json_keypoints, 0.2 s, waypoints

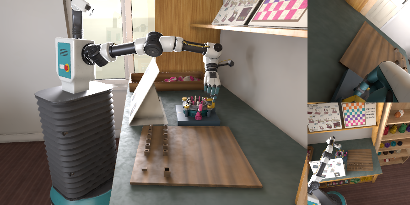R 280 -772 102, -4 2 -100, -81 -58 2, 1, tips 16 35 124, 17 57 125, 7 45 63, -10 43 56, -22 42 51. Base. Camera -725 -1229 477, 72 61 -34, 64 -77 -2
{"arm": {"points": [284.2, -774.8, 221.8, 288.6, -766.2, 101.7, 271.3, -778.6, 102.1], "thumb": [15.5, 35.0, 124.4], "index": [16.6, 57.2, 125.4], "middle": [6.7, 45.3, 62.7], "ring": [-10.1, 42.5, 56.1], "little": [-21.7, 41.6, 51.2]}, "base": [0.0, 0.0, 0.000]}

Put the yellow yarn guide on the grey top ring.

{"arm": {"points": [284.0, -774.8, 221.4, 289.2, -765.6, 101.3, 270.4, -779.0, 101.7], "thumb": [15.5, 33.1, 124.4], "index": [15.6, 60.3, 125.5], "middle": [6.6, 44.8, 63.0], "ring": [-10.2, 42.8, 55.8], "little": [-21.1, 41.0, 51.8]}, "base": [0.0, 0.1, 0.001]}
